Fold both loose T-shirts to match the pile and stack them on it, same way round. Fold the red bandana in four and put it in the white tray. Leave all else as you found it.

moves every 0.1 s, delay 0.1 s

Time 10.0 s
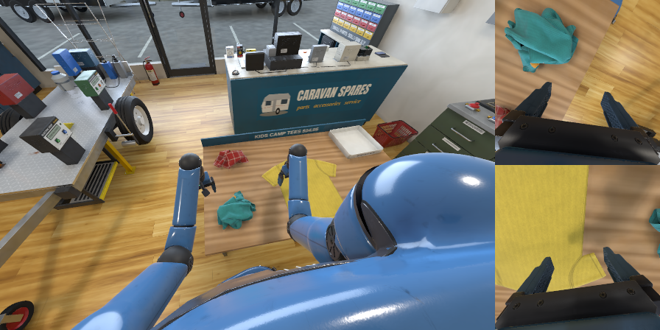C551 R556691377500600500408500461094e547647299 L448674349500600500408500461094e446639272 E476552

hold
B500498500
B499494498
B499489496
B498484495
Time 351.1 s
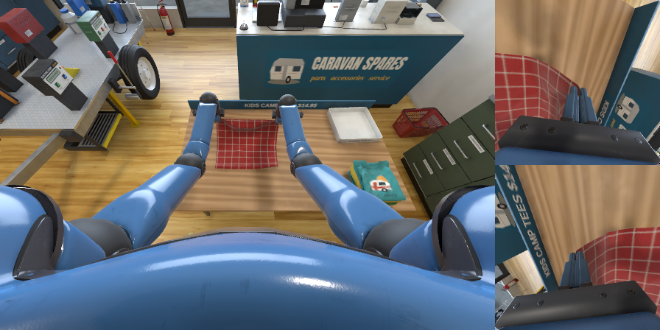C562 R543679419500591540500540409002e548621316 L459676420500591541500459591006e451621316 E500562

hold
hold
R500499503501500500500 L500499503501500500500
R500498507503500500500 L500498507503500500500
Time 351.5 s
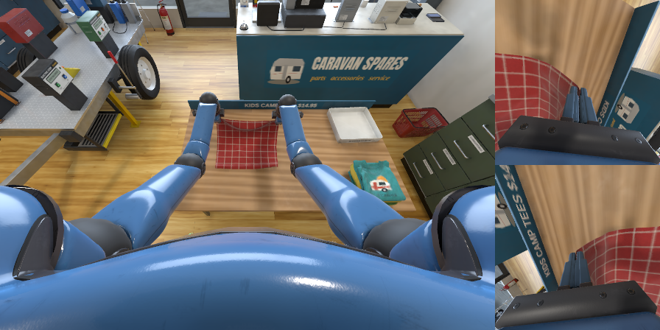C562 R543679420500591541500541409002e548621316 L459676420500591541500459591006e452621317 E500562

R500497512505500500500 L500497512505500500500
R501496515506500500500 L500496515506500500500
R501495516507501500500 L499496516506500500500
R501496516507501500500 L499496516507500500500
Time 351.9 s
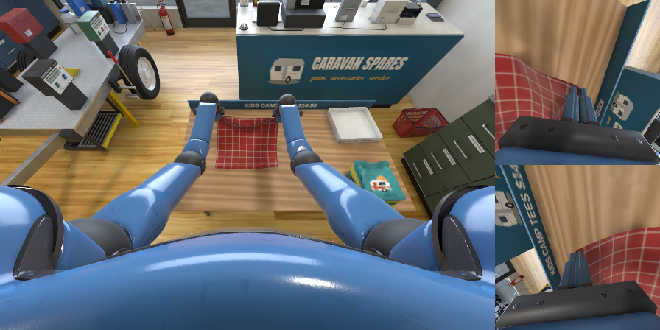C562 R543678424500589546500546411002e548619318 L460675425501589546500454589006e452620318 E500562

R500496516506500500500 L500496516507500500500
R501496516506500500500 L500496515507500500500
R501496516507500500500 L500495516507500500500
R501496515507500500500 L500496515506500500500
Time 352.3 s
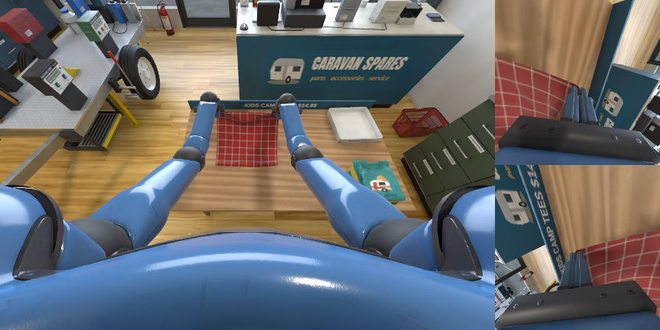C562 R544676432501584554499554416002e548616320 L459673432500584555500445584006e452617320 E500562

R501496512505500500500 L500496512505500500500
R500497508504500500500 L499497509504500500500
R500498504 L499499504
hold
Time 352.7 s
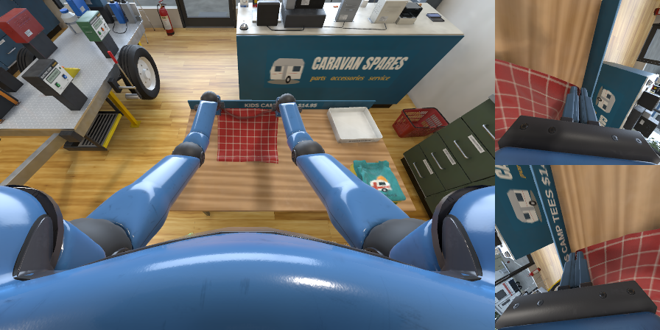C562 R544675437501579561499561421002e548613323 L459672438500579561500439579005e452614323 E500562

R500499500
hold
hold
hold
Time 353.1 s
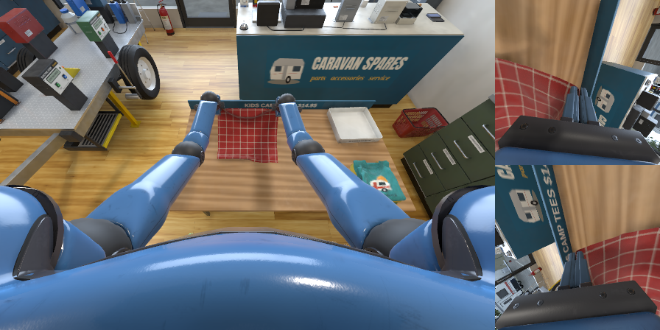C562 R544675437501579562499562421002e548612323 L459672438501579561500439579005e452614323 E500562

hold
hold
hold
hold
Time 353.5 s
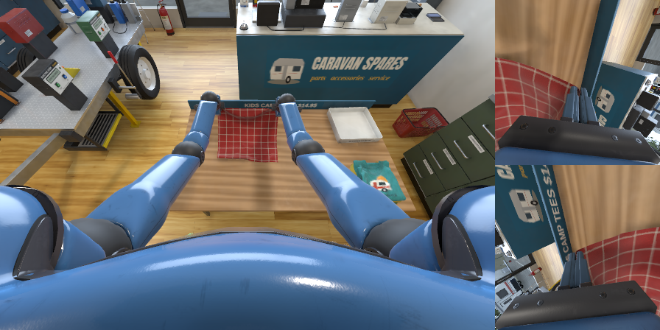C562 R544675437501579561499561421002e548612323 L459672438500579561500439579006e452613323 E500562

hold
hold
hold
L500499500501500500500
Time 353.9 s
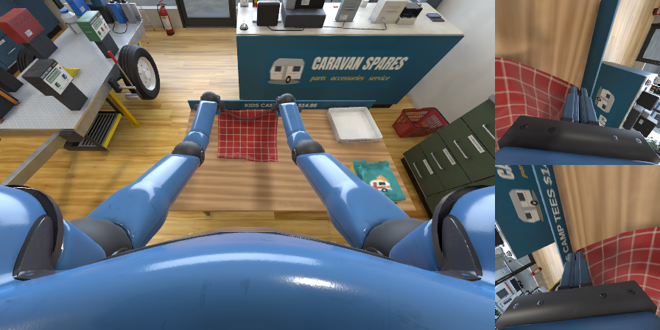C562 R544675437501579561499561421002e548612323 L459672438501579561501439579006e452613323 E500562

hold
hold
hold
hold
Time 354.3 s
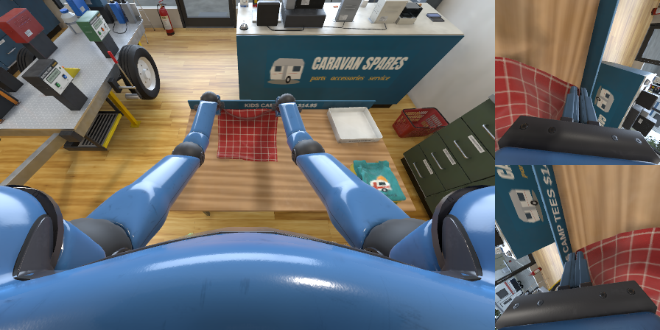C562 R544675437501579561499561421002e548613323 L459672438501579562500438579006e452614323 E500562

hold
hold
hold
hold
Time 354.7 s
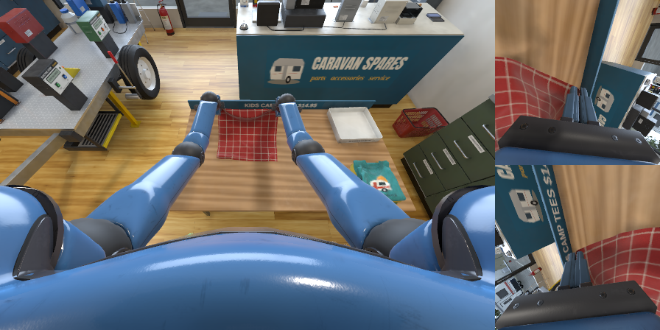C562 R544675437501579561499561421002e548612323 L459672438501579562500438579005e452614323 E500562

hold
hold
hold
hold
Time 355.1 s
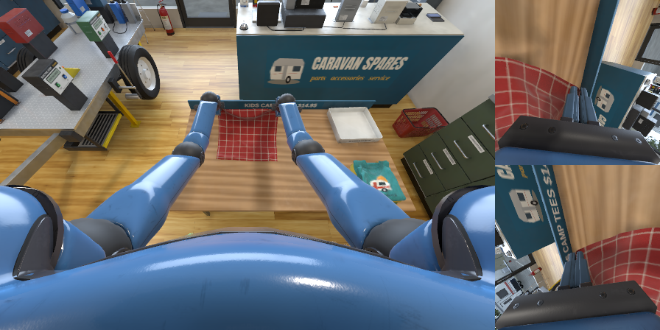C562 R544675437501579561499561421002e548613323 L459672438501579562501438579006e452614323 E500562

hold
hold
hold
hold
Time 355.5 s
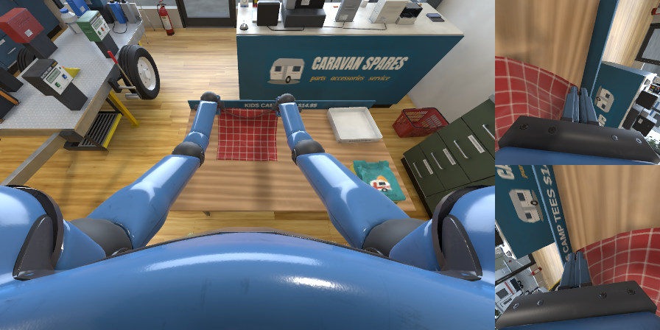C562 R544675437501579561499561421002e548612323 L459672438501579562500438579006e452614323 E500562

hold
hold
hold
hold
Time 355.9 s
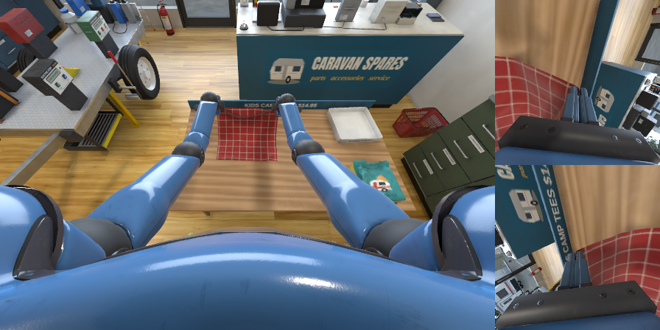C562 R544675437501579561499561421002e548612323 L459672438501579562501438579006e452614323 E500562

hold
hold
hold
hold
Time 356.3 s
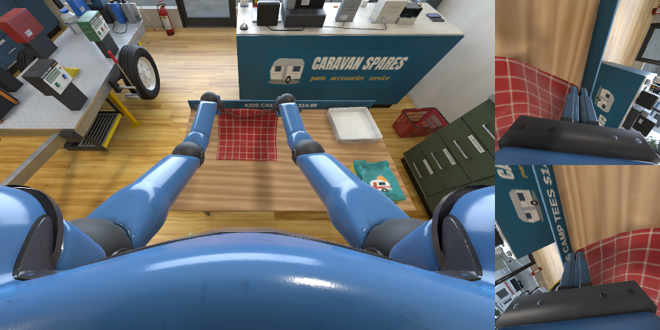C562 R544675437501579561499561421002e548612323 L459672438501579562501438579006e452614323 E500562

hold
hold
hold
hold
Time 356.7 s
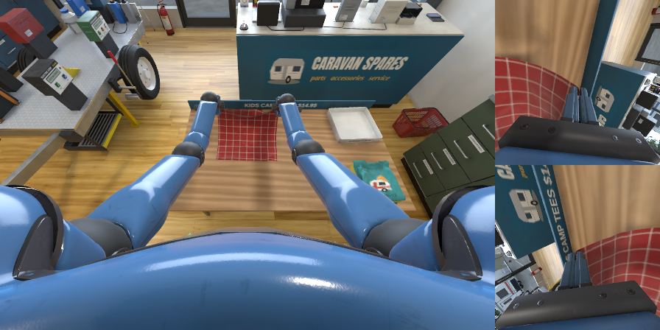C562 R544675437501579561499561421002e548613323 L459672438501579562501438579006e452614323 E500562

hold
hold
hold
hold
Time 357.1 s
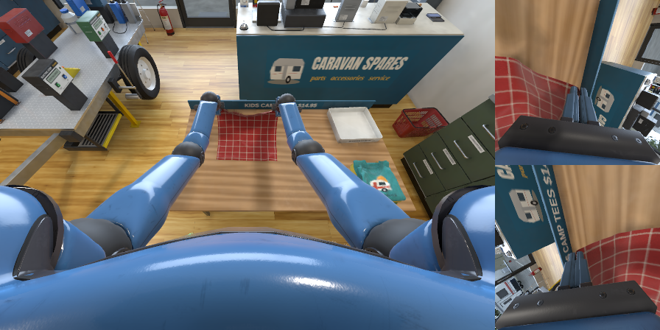C562 R544675437501579561499561421002e548612323 L459672438501579562501438579006e452614323 E500562

hold
hold
hold
hold
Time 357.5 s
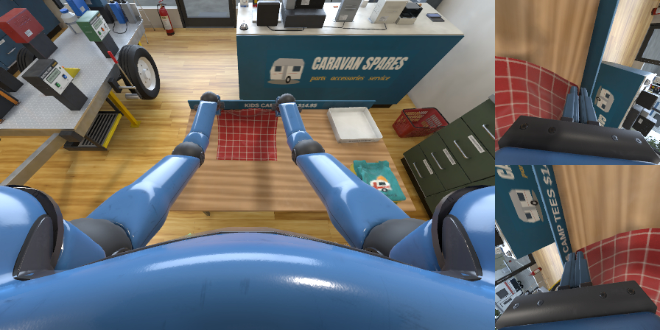C562 R544675437501579561499561421002e548612323 L459672438501578562500438578006e452614323 E500562

hold
hold
hold
hold
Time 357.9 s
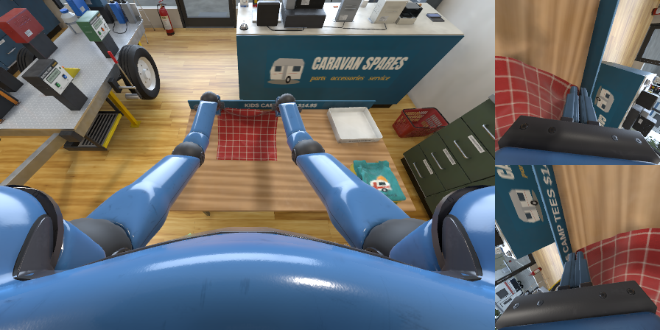C562 R544675437501579561499561421002e548613323 L459672438501579562500438579005e452614323 E500562

R500501497 L500501497
R500502493 L500503493
R500504489501500500500 L500505488
R499505486 L500506485501500500500
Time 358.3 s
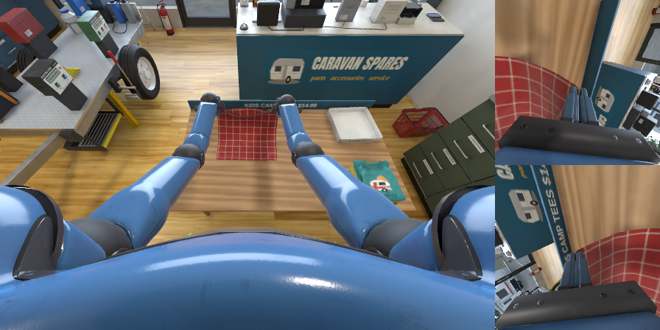C562 R544676436501579561499561421002e549615321 L459673436501579562501438579005e452616321 E500562

R499506482501500501500 L500508481501501501500
R500507478501500501500 L499508478501501501500
R501507476502500500500 L499507476502500500500
R500505476502500500500 L499506475502500500500
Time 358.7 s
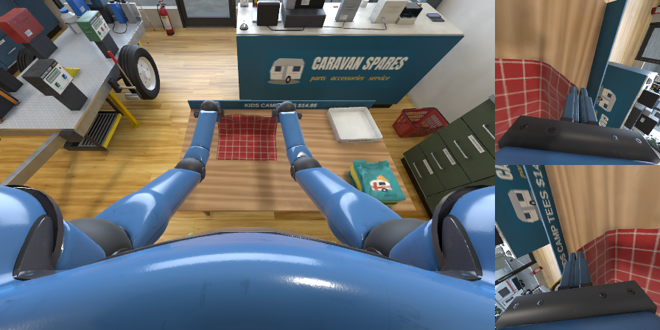C562 R544678428500578563499563422002e549625312 L459676429501578563502437578006e451626312 E500562

R500504475502500500500 L500506476
R500504475 L500506477501500500500
R500506476501500500500 L500507476502500500500
R499507477502500500500 L499508477
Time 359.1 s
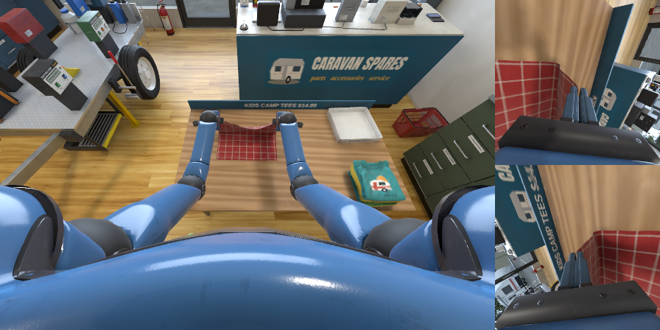C562 R544681418500576565499565424002e549635300 L459679418501577564502436577006e450635301 E500562

R499508476502500500500 L499509478502500500500
R500509477502500501500 L499510478502500500500
R500511478502501501500 L499511478502500501500
R500512478503501500500 L499513479503500501500
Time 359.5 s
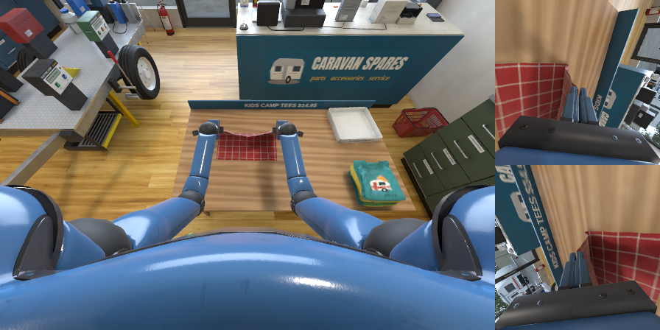C562 R544684407500575567498567425002e550641288 L458683408501574567502433574005e449641289 E500562

R500513479503500500500 L500514480
R500515481502500500500 L500516481502501500500
R500517482502500500500 L499517483502501500500
R499518483502500500500 L499518484502500500500
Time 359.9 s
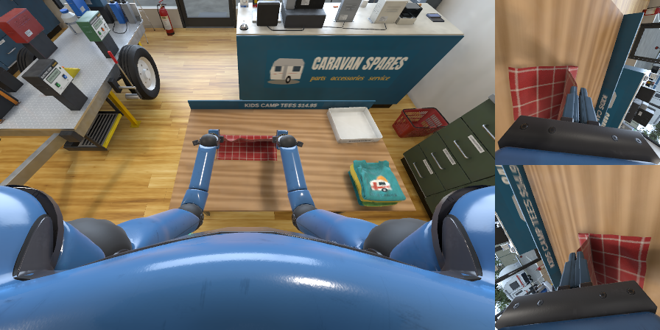C562 R544690398500572569498569428002e550646278 L458689399500572569503431572006e448646279 E500562

R499518484 L500519484502500500500
R500518484502500500500 L500521484502500500500
R500520484 L499521485502500500500
R500520485502500501500 L499520486
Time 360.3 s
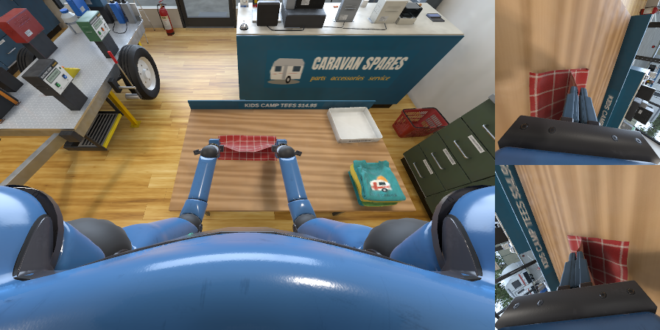C562 R543698391500570571498571430002e551648270 L458698392501570571503429570006e448648271 E500562

R500520486502501501500 L500521487502500500500
R500520487502501500500 L500521488
R500517489502500500500 L499518489502501501500
R499514490502500500500 L499514492502501501500
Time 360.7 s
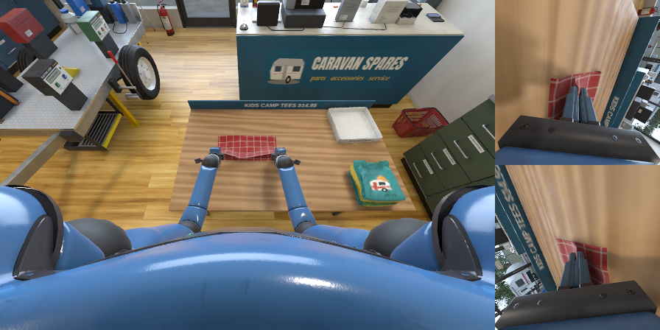C562 R543708384500568573497573432002e551649263 L457708386501568573503427568006e447649265 E500562

R499510493 L499512494
R499507495 L499508496
R500504498500500501500 L499504498
L500501500
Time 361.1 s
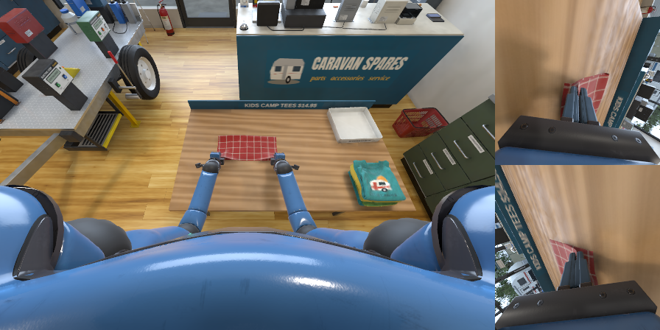C562 R543712381500567574497574433002e551649262 L457712384501567574504426567006e447649264 E500562

R500500500
hold
hold
hold
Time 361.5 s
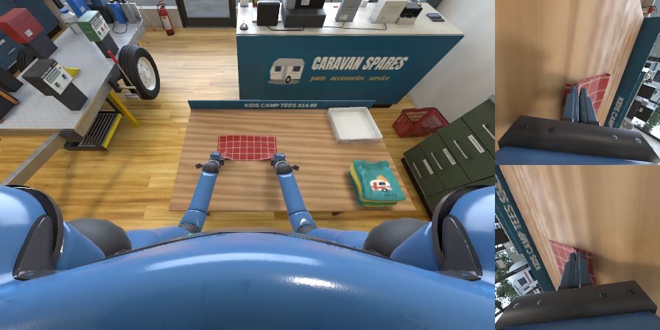C562 R543712381500567574496574433002e551649262 L457713383501567574504426567006e447649264 E500562

hold
R501499499
hold
hold
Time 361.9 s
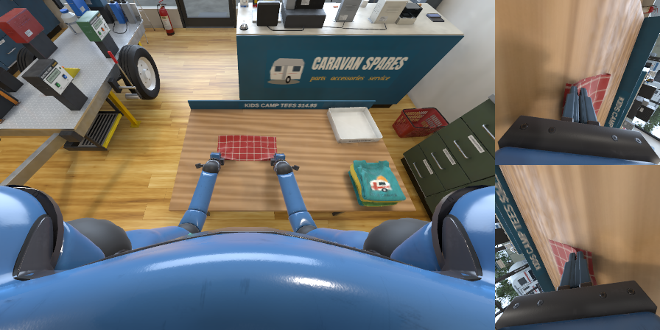C562 R543712381500567574496574433002e552649261 L457713383501567574504426567006e447649264 E500562

hold
hold
hold
hold
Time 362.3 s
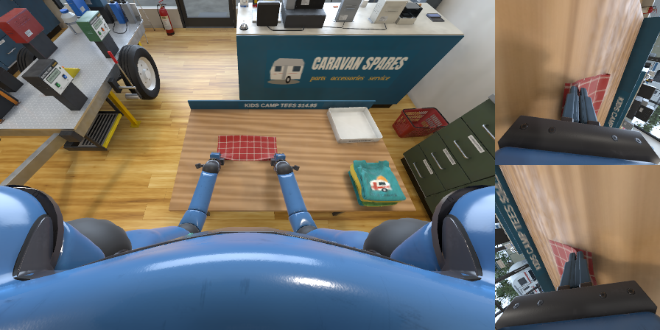C562 R543712381500567574496574433002e552650261 L457713384501567574504426567006e447649264 E500562

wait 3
R500499501500500500510 L500499501500500500510
R500498501500500500512 L500498502500500500508
R500497502 L500498502
R500497502500500500518 L500497502500500500514
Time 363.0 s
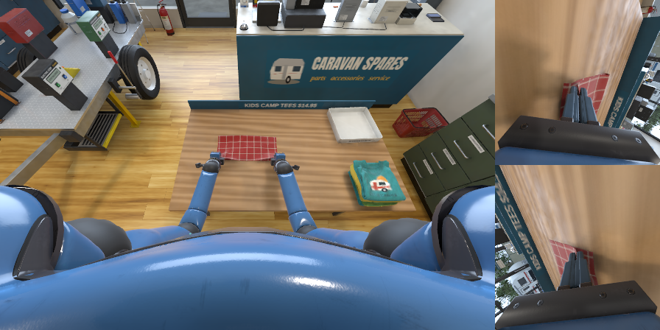C562 R543712381500567574496574433002e552649262 L457712384501567574504426567006e447649265 E500562

R500497502 L500497502
R500498502 L500498501
hold
R500499500 L500499500
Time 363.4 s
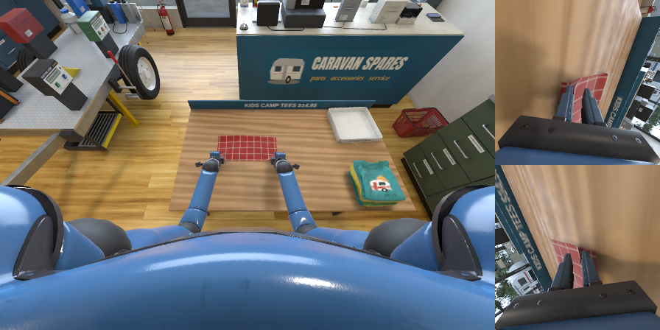C562 R543711382500567574496574433020e551649262 L457711385501567574504426567019e447649265 E500562

R500499498 L500499498
R500499495 L500499496
R500498492 L500499493
R500497489 L500498491
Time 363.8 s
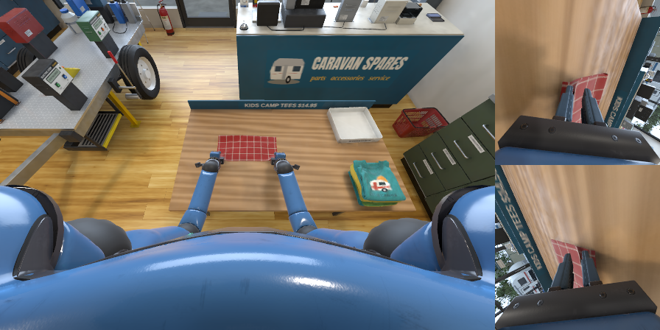C562 R543711381500567574496574433020e552650261 L457711384501567574504426567019e447649264 E500562

R500497488 L500497490
R500497487 L500497488
R500497485 L500497488
R500497486 L500498488
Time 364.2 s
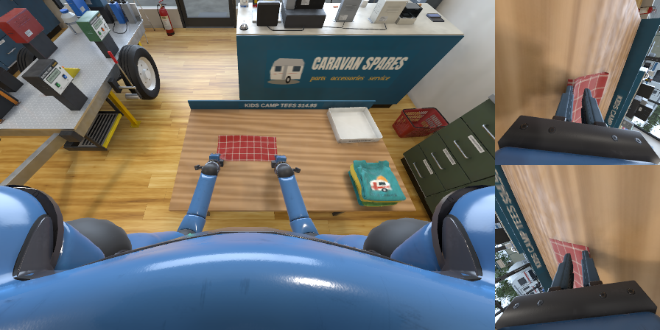C562 R543709376500567574496574433020e552650256 L457710379501567574504426567019e446650259 E500562

R500498491 L500498493
L500499497
hold
hold
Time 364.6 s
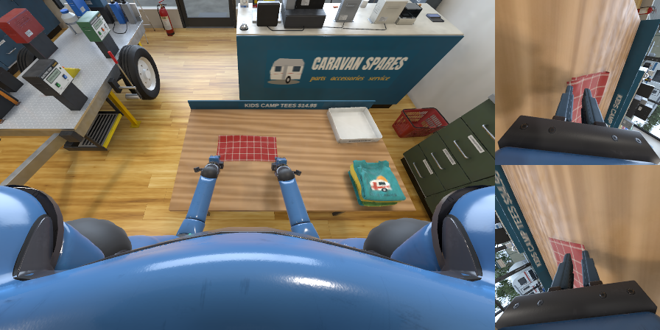C562 R543709372500567574496574433020e553650252 L457709376501567574504426567019e446650256 E500562

hold
hold
R500497500499499499500 L500498499499499500500
R500495500497497498500 L500496498497497499500
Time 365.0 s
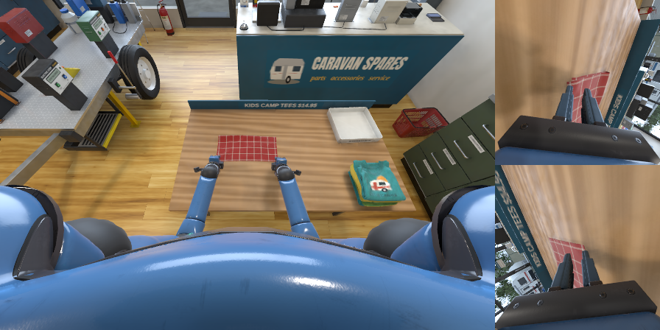C562 R543709372500567574496574433020e553650252 L457709376501567574504426567019e446650256 E500562

R500491500495495498500 L501493498495495498500
R500488500493493497507 L503490498493493497507
R501483501491492496500 L506486497491491496500
R503479503490491496500 L509481496490490495500
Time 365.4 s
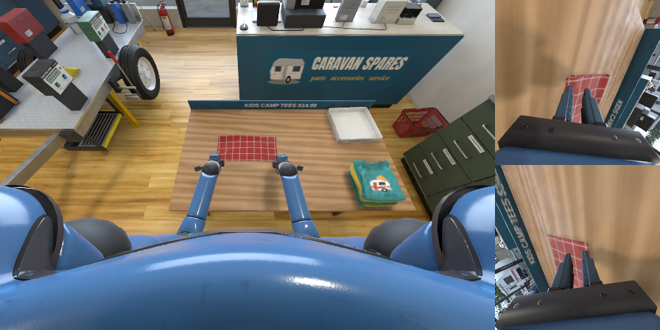C562 R543704372497573568505568427020e553650253 L458706375497573568495432573019e446650257 E500562

R503476504490490496500 L512478497489490495500
R503476504489489495509 L514478498489490496513
R503480506489489495500 L515482498489489496500
R503486507489490495500 L517486498489489495500
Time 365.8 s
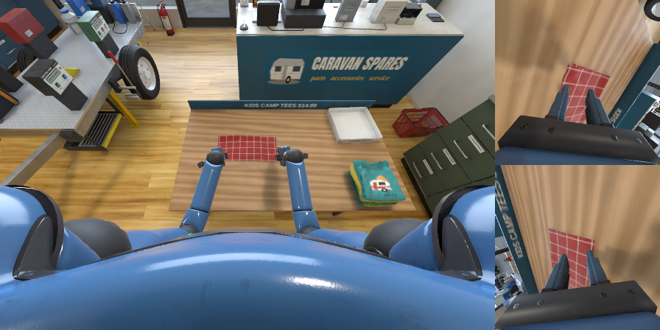C562 R544694374493584554522555419034e552650261 L463697374493583555479445581033e448649263 E500562

R503488509489490495500 L521487499489489495500
R504487511489490495506 L526486499489490495507
R505486514489490495500 L532485499489490495500
R505486516489490496500 L536485500489490495500
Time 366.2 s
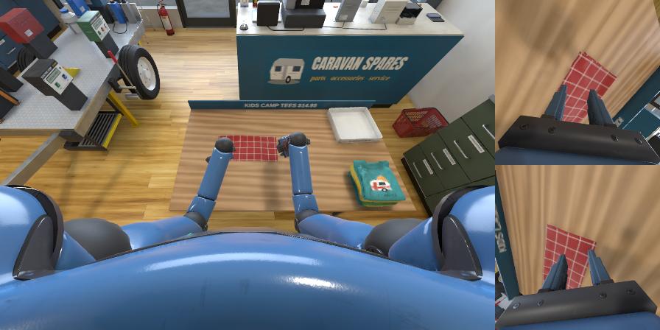C562 R546688379492593536540536416040e552645279 L475690373491593537460463584040e454646276 E500562

R505486517490490496500 L539485500490490496500
R505487518491491496505 L539485500491491496505
R505487518492492496500 L539486500491492496500
R505486518492492496500 L539486501491492496500
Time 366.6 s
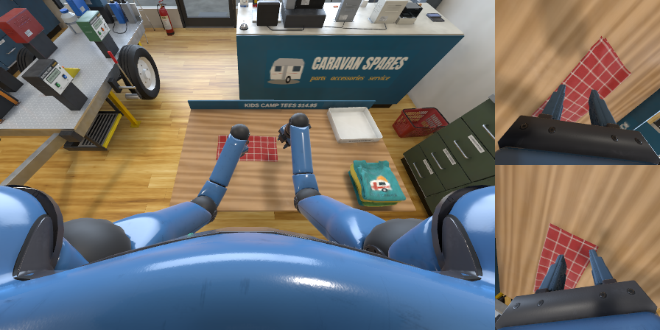C562 R548683386493597523552524418045e553640291 L490684373493597524448476582045e461642286 E500562

R505486518492492496500 L540485501492492496500
R505487518492493497507 L540485501492493496507
R505488518493493497500 L540486501493493497500
R505487518493493497500 L539486501493493497500
